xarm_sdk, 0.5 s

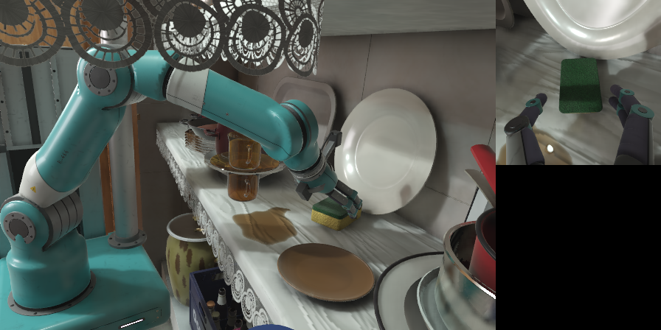R 295 467 48, -20 69 -70, 96 27 0, 86, tips 0 -51 122, 10 50 123, -10 50 123. Camera 717 7 307, -80 51 -31, 52 85 5
arm.set_servo_cartesian([294.7, 467.3, 47.7, -179.8, -45.9, 105.8])
arm.set_gripper_position(694)
arm.move_thumb(0.0, -51.3, 122.3)
arm.move_index(9.7, 49.6, 123.2)
arm.move_middle(-9.7, 49.6, 123.2)

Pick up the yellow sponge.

arm.set_servo_cartesian([287.9, 492.1, 25.6, -179.8, -43.6, 105.8])
arm.set_gripper_position(699)
arm.move_thumb(0.0, -51.6, 122.3)
arm.move_index(9.7, 50.0, 123.1)
arm.move_middle(-9.7, 50.0, 123.1)
